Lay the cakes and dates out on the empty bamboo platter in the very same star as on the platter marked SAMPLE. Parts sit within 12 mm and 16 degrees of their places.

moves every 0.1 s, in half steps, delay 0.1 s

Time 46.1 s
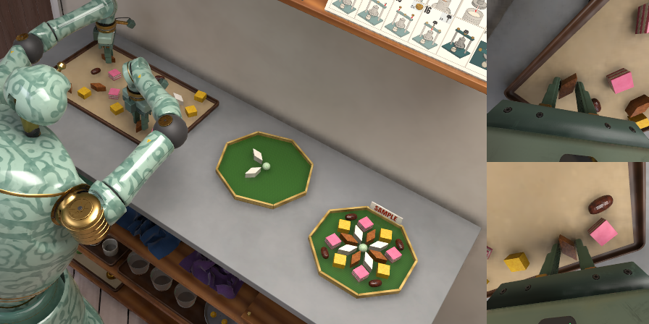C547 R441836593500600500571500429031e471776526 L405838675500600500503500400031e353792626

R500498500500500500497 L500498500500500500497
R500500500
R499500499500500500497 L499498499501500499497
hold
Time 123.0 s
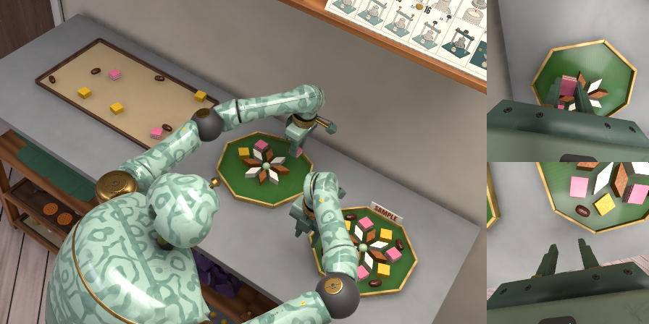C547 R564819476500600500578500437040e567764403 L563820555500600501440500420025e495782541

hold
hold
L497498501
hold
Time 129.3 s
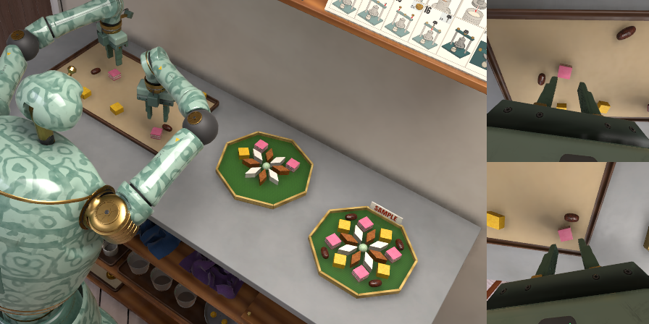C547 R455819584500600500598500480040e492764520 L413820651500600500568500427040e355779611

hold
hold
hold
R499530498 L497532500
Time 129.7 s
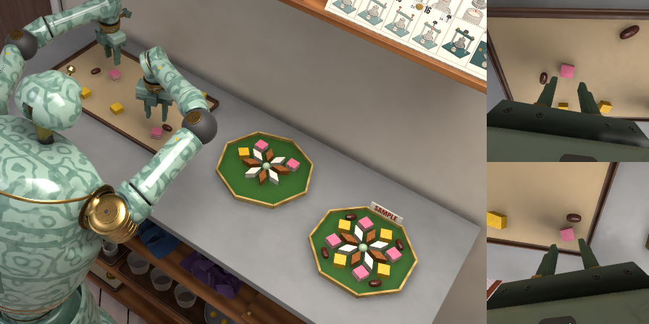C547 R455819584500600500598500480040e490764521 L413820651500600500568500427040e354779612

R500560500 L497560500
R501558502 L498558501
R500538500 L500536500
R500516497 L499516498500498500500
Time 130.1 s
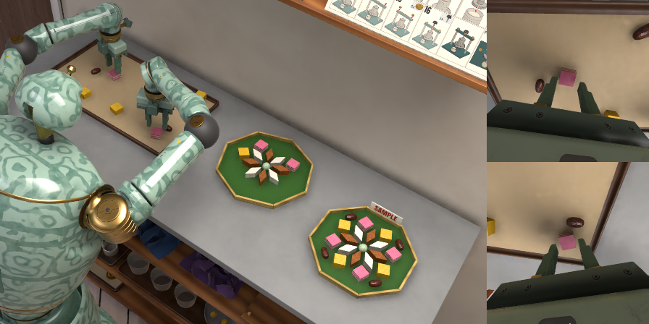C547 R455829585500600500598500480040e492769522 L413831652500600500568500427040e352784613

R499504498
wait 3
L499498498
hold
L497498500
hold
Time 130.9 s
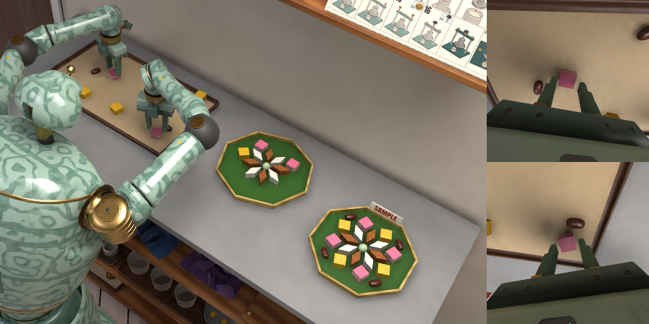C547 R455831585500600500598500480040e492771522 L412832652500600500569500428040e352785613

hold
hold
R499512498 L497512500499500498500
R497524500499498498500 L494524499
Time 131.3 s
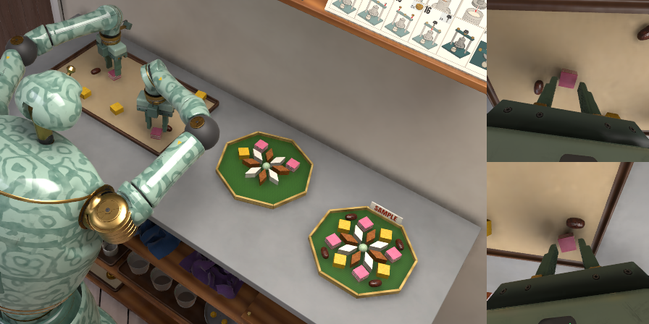C547 R455831585500600500598500480040e492771522 L412832652500600500569500427040e352785613

R498524501 L496524501
R500516500 L497516500
hold
R499502498
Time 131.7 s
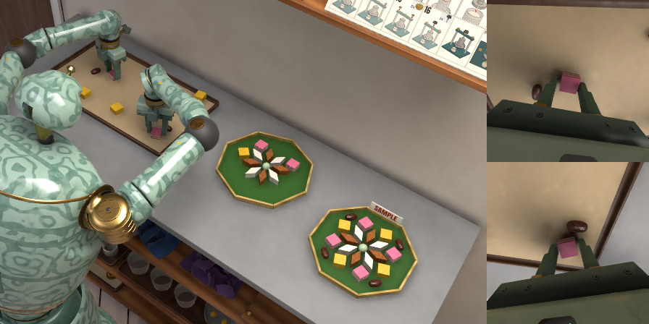C547 R455836585500600500598499481040e492773523 L411837652500600500569500427040e351788613

hold
R499498498500500500497 L500500500500500500497
R499498498
R499500498500500500497
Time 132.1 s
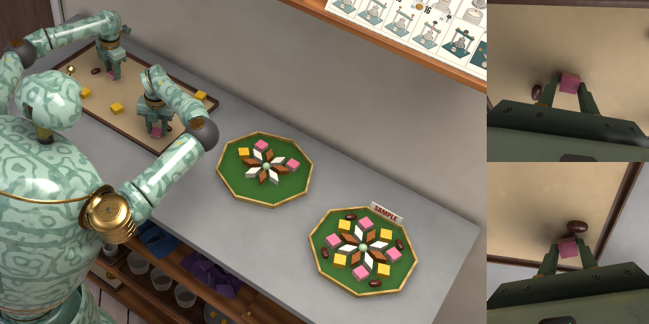C547 R455836585500600500598499481037e492773523 L412838652500600500569500427037e351788613

L500498497500500500497
R500498500500500500497
L499498498500500500497
R499498498500500500497
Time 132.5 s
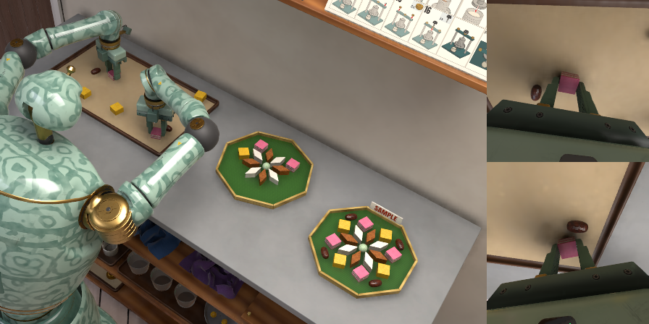C547 R455836585500600499598500481031e492773523 L412838652500600500569500427031e351788613

L499498498500500500497
hold
R500498497500500500497
L500498500500500500497
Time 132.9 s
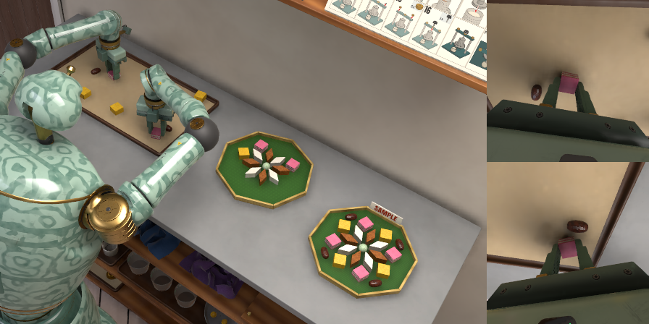C547 R455836585500600499598500481029e492773523 L412837652500600499569499427029e351788613

hold
R500500500500500500497
L499500498502500499497
hold
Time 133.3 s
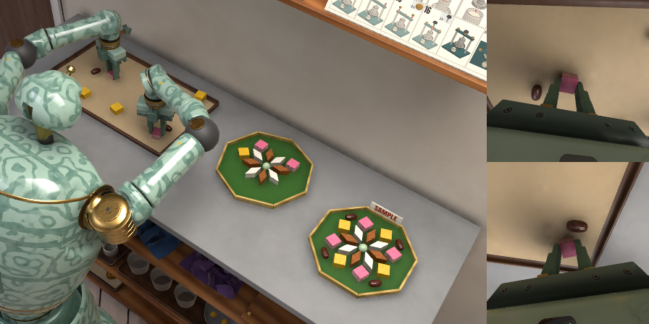C547 R455836585500600499598500481027e492773523 L412837652500600500569500427027e351788613

hold
hold
hold
R499478498 L500478500
R500456500502502499500 L500454500
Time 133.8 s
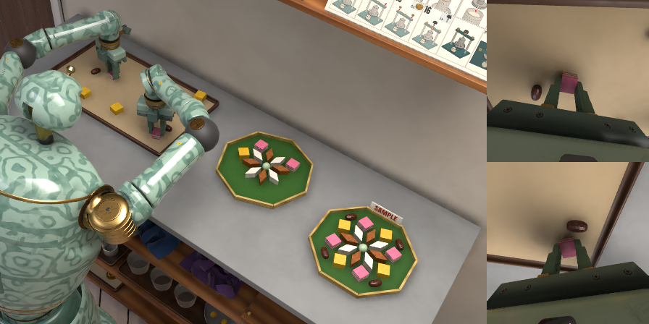C547 R455836585500600499598500481026e492773523 L411837652500600500569500427026e351788613

R503438500503506500500 L501436494500500500500
R507432500500512500500 L508432490
R521444502500534500500 L522444479500494500500
R536460502500558500500 L535460466500490500500
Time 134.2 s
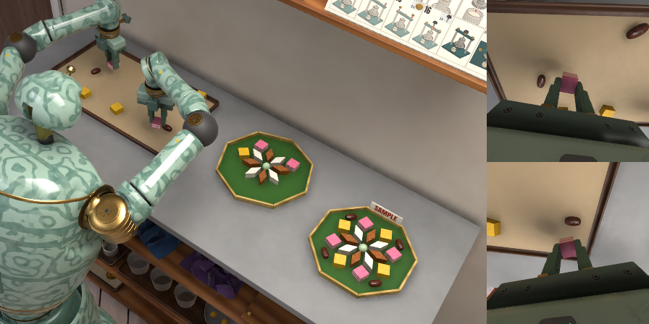C547 R456823585500600500596500473026e491767521 L413824651501600500569499428026e352782612

R548480503500576500500 L544478455500488500500
R554494504499586498500 L550492450500484500500
R557500504499590498500 L554498448500484500500
R557500504500590500500 L552498449500486500500
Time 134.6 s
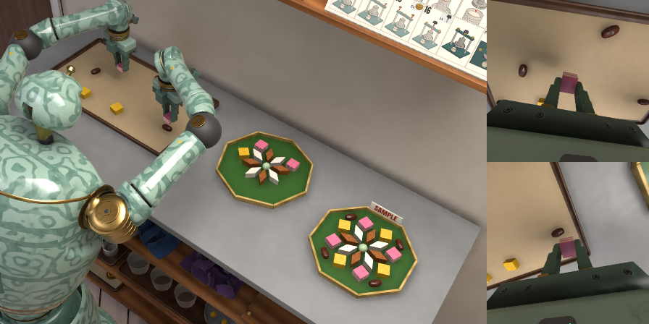C547 R467819586500600500565500424026e493765519 L423821641500600500577500436026e358777611

R556498503500590500500 L553498446500486500500
R557498504499590498500 L553498446500484500500
R557498504500590497500 L554498448500484500500
R554498504500588497500 L552498449500486500500
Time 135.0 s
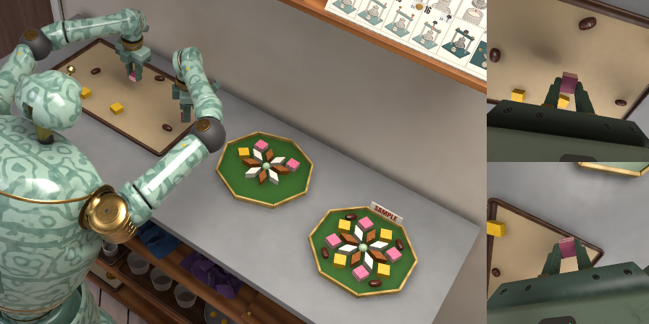C547 R480819587500600500501500400026e496767517 L435820629500600500584500445026e365775608

R546498502500572500500 L543498457500488500500
R533500501500554500500 L531498468500492497500
R517500500499530498500 L515498482500496497500
hold
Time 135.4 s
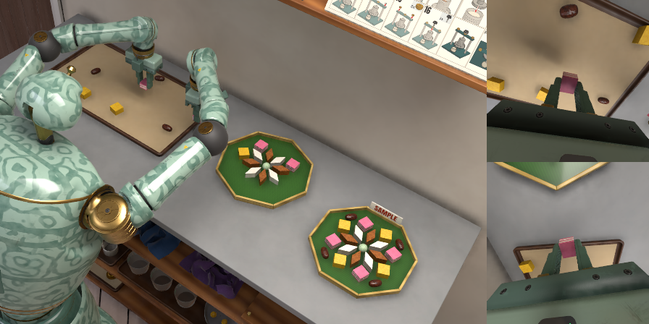C547 R489819588500600500454500411026e498769516 L443821621500600500588500452026e373773605

hold
hold
hold
B499493497
B498481492
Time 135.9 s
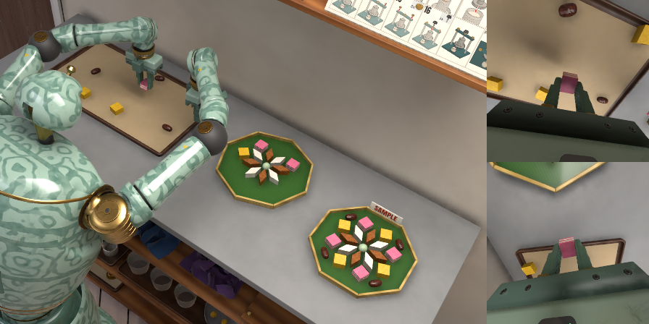C547 R489819588500600499453499412026e497769516 L443820621501600500588499452026e373773605

R504498495 L505496494 B497468487
B496457483
B495449480
B494443477
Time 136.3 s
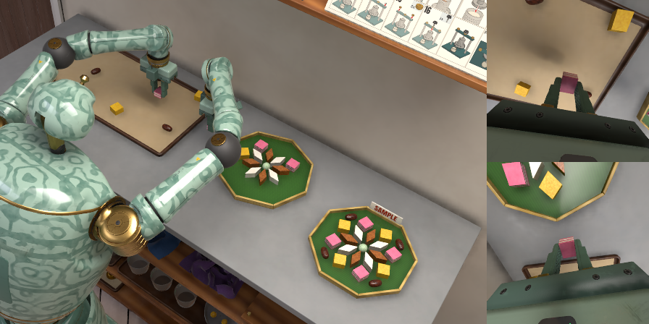C547 R503819575500600499450499414026e509769503 L459820610501600500586499449026e388773596

B494441476
B494442476
B494447478
B495455482
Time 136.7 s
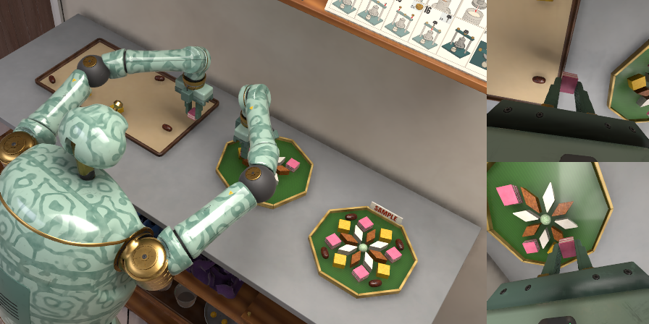C547 R529819549500600499444500417026e529769476 L488820586500600500582500443026e416773578

B497466486
B498478491
B499491496
hold
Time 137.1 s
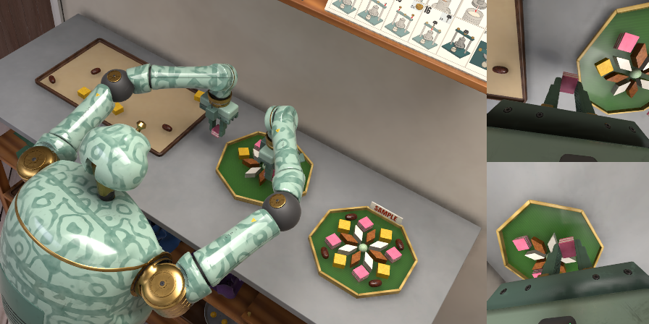C547 R544819531500600500440500420026e541769459 L504820571500600500579500439026e432773566

hold
hold
hold
hold
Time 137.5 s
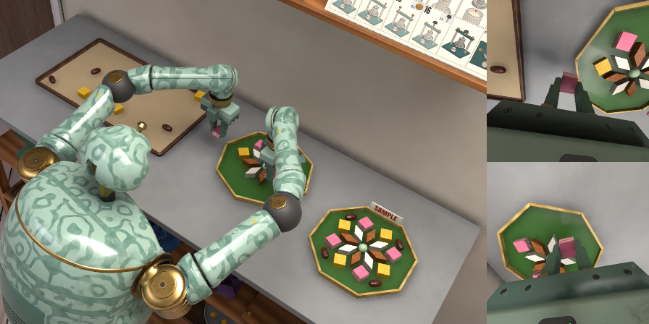C547 R544819531500600499440499420026e541769459 L504820571501600500579499439026e432773565

hold
hold
hold
hold
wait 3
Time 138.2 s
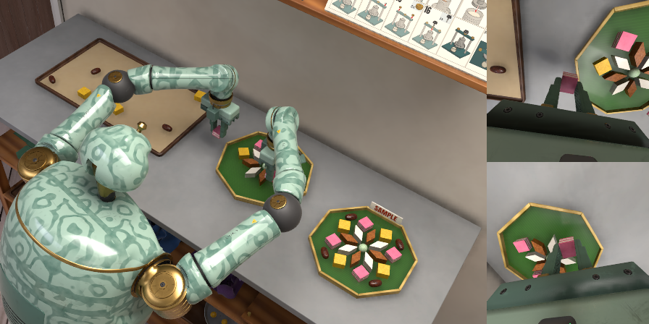C547 R544819531500600499440500420026e541769459 L504820571501600500579499439026e432773565

R498522504
R498546507503502500500
R500558506
R499558501
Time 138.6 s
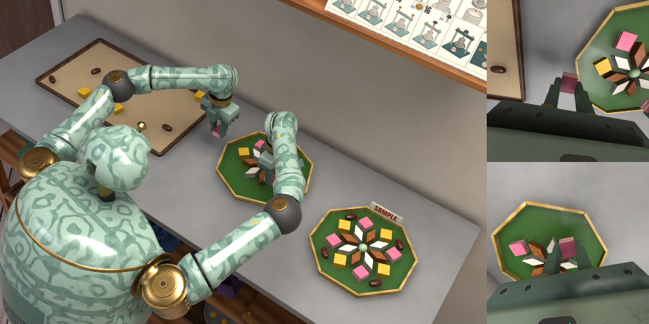C547 R544826532500600500439500421026e542772459 L504820571501600500579499439026e432773566

R497546500
R499528499
R499516499500500500500
R499508499500500500509
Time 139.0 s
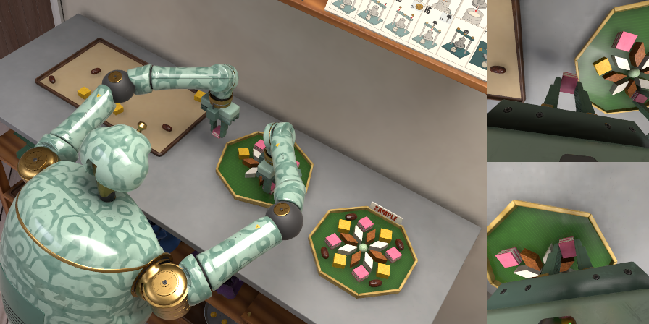C547 R544835533500600500439500421026e544778460 L504820571501600500579499439026e432773566

R499502499
hold
hold
hold
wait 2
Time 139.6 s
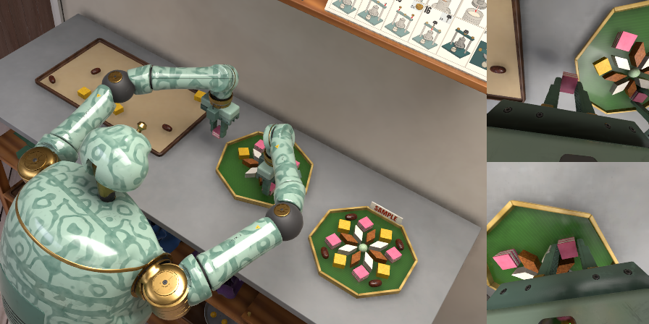C547 R544836532500600500439500421035e544779460 L504820571501600500579499439026e432773566

R499476499
R499454499
R504440496 L500498497
R513434490500502500505 L503498494
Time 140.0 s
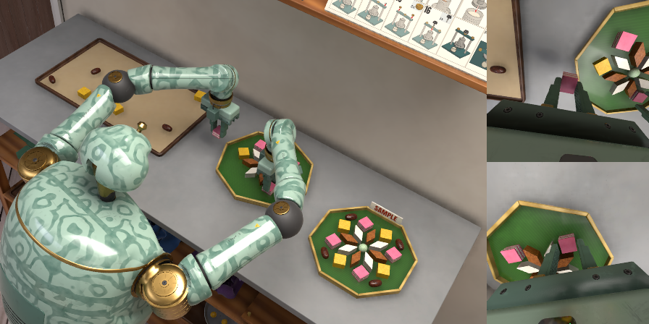C547 R544829532500600500439500421035e543776459 L504820571501600500579499439026e432773565

R536444474500508500500 L510498485
R559462455500514500500 L517498475
R579482438500518500500 L523498469
R588494430499520499500 L526498467
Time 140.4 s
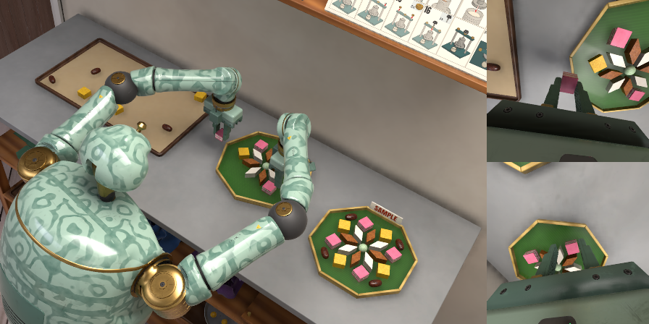C547 R554819525500600501433501425040e544770454 L507820567501600500579499439026e435773564

R591500430497520500500 L526498464
R591500430500520500500 L528498462
R592498428500520500500 L526498464
R592498428499520499500 L526498464
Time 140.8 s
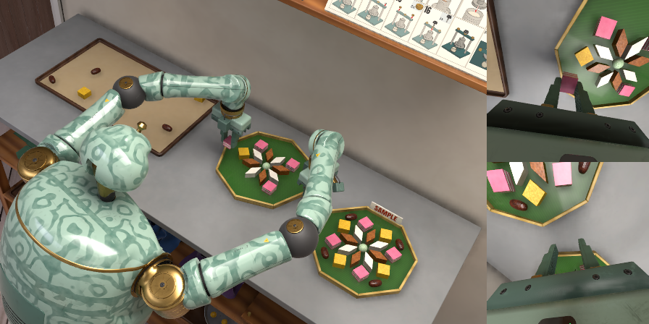C547 R574819510500600501423500436040e550770443 L513820560500600500579499439026e440773559

R589498431499520499500 L528498465
R588498432499520499500 L528500465
R575500442499516499500 L522498471
R553500457500512500500 L515498478
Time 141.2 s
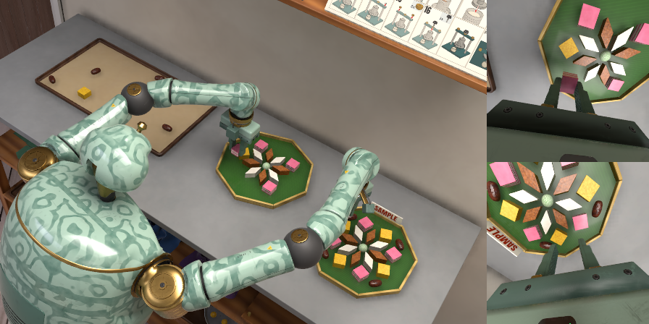C547 R595819494499600500414500449040e552772436 L520820552500600500579500439026e448773552

R527498477 L507498487
R507498493500502497500
R500498500
hold
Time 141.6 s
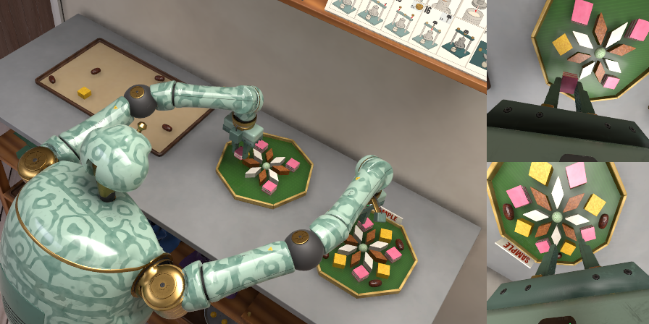C547 R599819491500600500412500452040e553772436 L521820550500600500579499439026e449773551

hold
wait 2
L494522497
L492546494
L494558497501500501500
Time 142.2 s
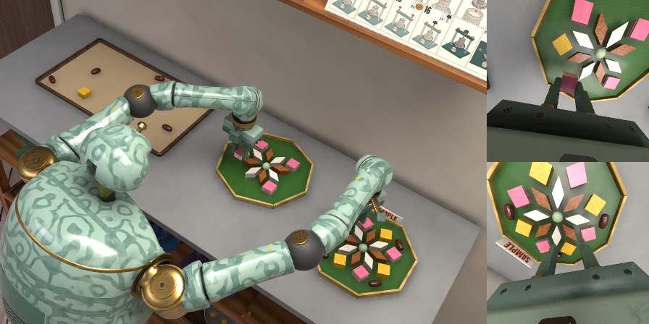C547 R599819491500600500412500452040e553772436 L521822550501600500579499439026e448774552

L499558499
L500546497
L499530499
L499516499
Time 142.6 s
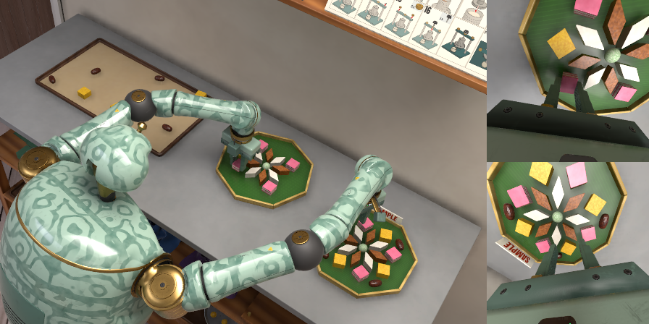C547 R599819491500600500412500452040e553772436 L520834549500600500579500439026e448780554

L499508499499500499509
hold
hold
hold
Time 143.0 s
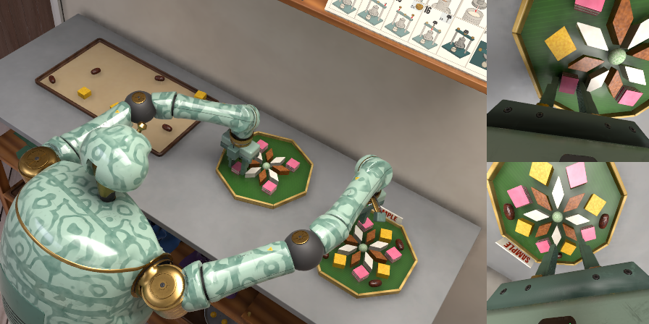C547 R599819491500600500412500452040e553772436 L520837549500600500579500439035e448782555

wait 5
L501498499
hold
hold
hold
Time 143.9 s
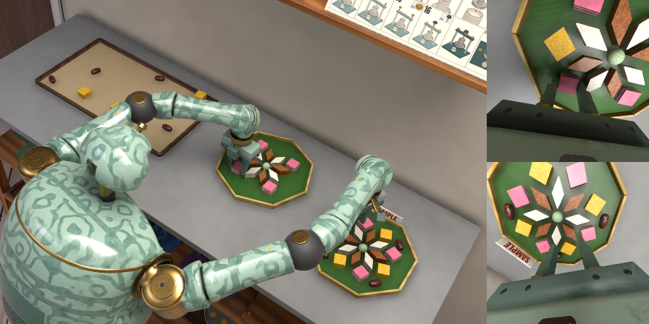C547 R599819491500600500412500452040e553772436 L520837549500600500579500439035e448782554

L499478499
L499454499
L497438497500502500500
L496434496501510501505
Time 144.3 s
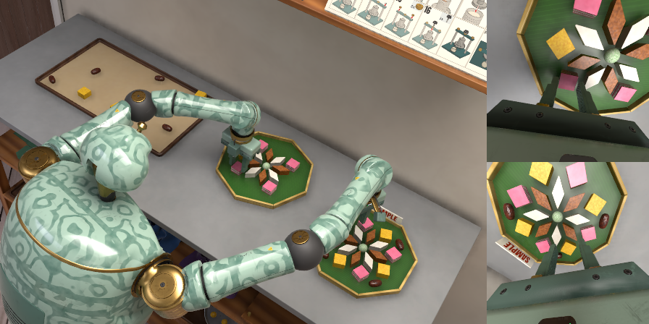C547 R599819491500600500412500452040e553772436 L520832549500600500579500439035e448779554

L496446493501528501500
L496464490500544500500
L495482489500556500500
L493494487500562500500
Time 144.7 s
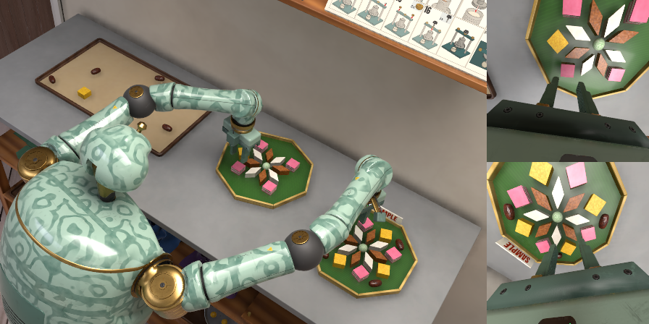C547 R599819491500600500412500452040e553772436 L520821548500600500566500425035e448774553

L496498487499556501500
L496500490499542501500
L497500494500522500500
hold
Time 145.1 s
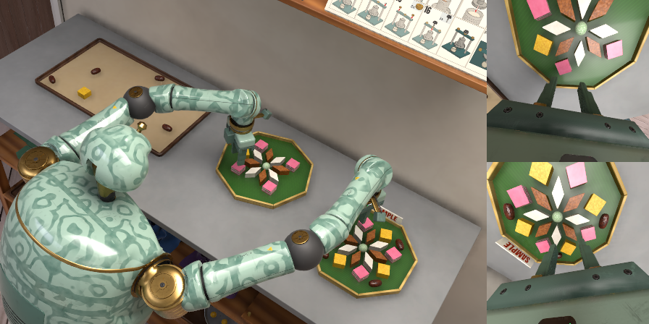C547 R599819491500600500412500452040e553772436 L519820546500600500531500405040e448776553

L499498499
hold
B500500501
B501503507
B503510517
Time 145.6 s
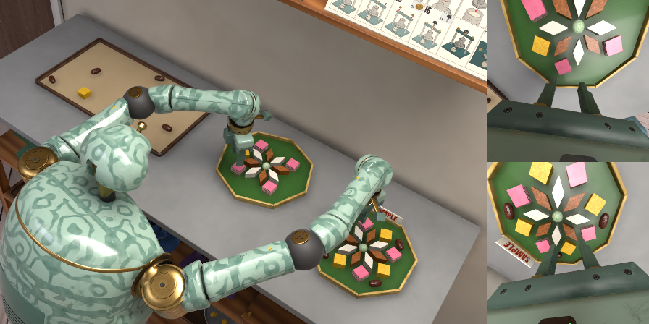C547 R599819492500600500412500452040e553772436 L519820546500600500529500404040e448776554

L497500503500500500500 B505518529
L496500504 B507524541
B509529552
B510535560
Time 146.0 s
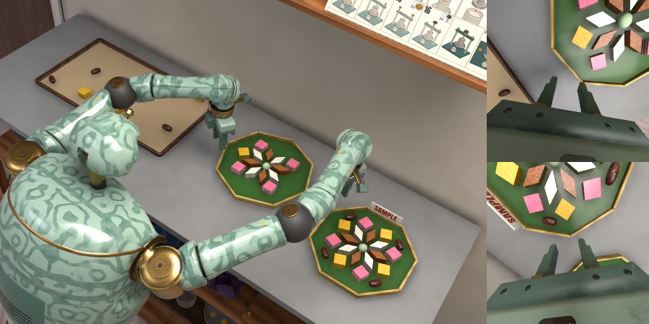C547 R584819524500600501419500441040e545772463 L498821568500600500540500409040e426776567

B511539567
B511542572
B511543573
B511543574
